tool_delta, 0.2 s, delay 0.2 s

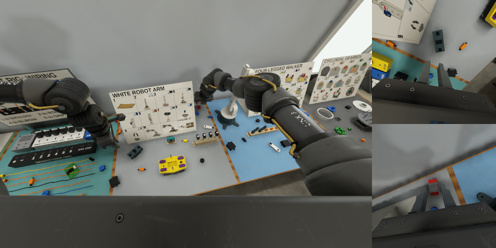R 98 619 618, -11 91 40, 99 9 6, 34. L -325 527 256, 0 100 0, 46 0 -89, 19. Base. Head 0 55. Camera 1474, 0 82 57, 100 0 0

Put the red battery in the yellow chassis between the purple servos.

R491497505 L500500500 B500500500
